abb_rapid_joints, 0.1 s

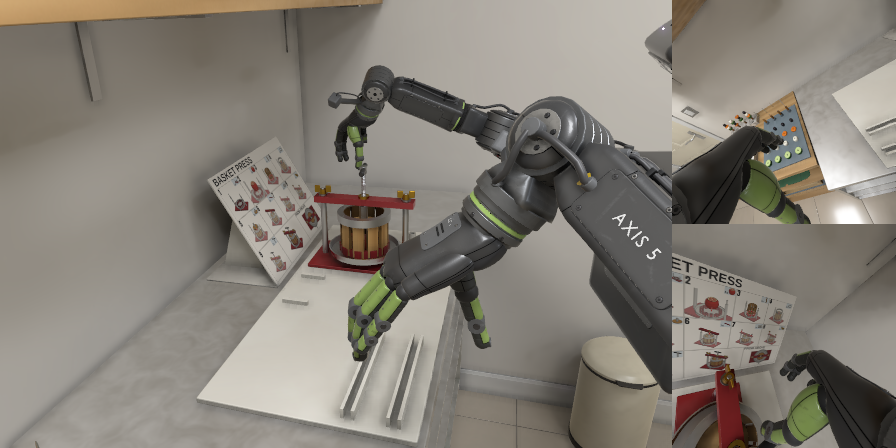R joints 95 65 -71 67 52 -91 52, 537 -589 260, 0 0 -100, 55 -83 0, 67, tips 19 5 124, 24 88 125, 6 88 125, -10 41 65, -21 40 59. L joints 112 65 -73 124 87 -96 58, 406 247 317, -1 -1 -100, -100 -1 1, 96, tips 15 12 123, 21 -106 124, 4 -106 125, -13 -107 122, -28 -104 102. Torso joints 427. Base. Camera 436 693 626, 10 -92 -39, -99 -10 -4
T_ROB_R: MoveAbsJ [95.3,64.7,-71.0,67.4,52.1,-90.6,51.5], vmax, fine, tool0;
T_ROB_R: g_MoveTo 67.5;
T_ROB_R: Set_thumb [18.9,5.5,124.2];
T_ROB_R: Set_index [24.0,87.7,125.0];
T_ROB_R: Set_middle [6.3,88.1,125.1];
T_ROB_R: Set_ring [-9.9,40.9,65.2];
T_ROB_R: Set_little [-21.3,39.7,58.7];
T_ROB_L: MoveAbsJ [111.9,65.1,-73.3,124.0,86.6,-96.0,58.4], vmax, fine, tool0;
T_ROB_L: g_MoveTo 96.0;
T_ROB_L: Set_thumb [15.1,12.0,123.1];
T_ROB_L: Set_index [21.1,-105.6,124.2];
T_ROB_L: Set_middle [4.0,-106.2,125.3];
T_ROB_L: Set_ring [-12.5,-106.9,121.5];
T_ROB_L: Set_little [-28.1,-104.4,102.2];
Set_torso [427.2];
Set_base [0.0,0.0,0.0];

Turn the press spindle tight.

T_ROB_R: MoveAbsJ [94.2,70.4,-70.7,77.9,53.8,-93.6,55.5], vmax, fine, tool0;
T_ROB_R: g_MoveTo 64.6;
T_ROB_R: Set_thumb [14.9,8.2,124.1];
T_ROB_R: Set_index [23.9,87.9,125.0];
T_ROB_R: Set_middle [6.3,88.2,125.1];
T_ROB_R: Set_ring [-9.9,39.9,65.9];
T_ROB_R: Set_little [-21.4,38.7,59.7];
T_ROB_L: MoveAbsJ [111.9,65.2,-73.3,124.0,86.5,-95.9,58.4], vmax, fine, tool0;
Set_base [-0.1,-0.1,0.0];
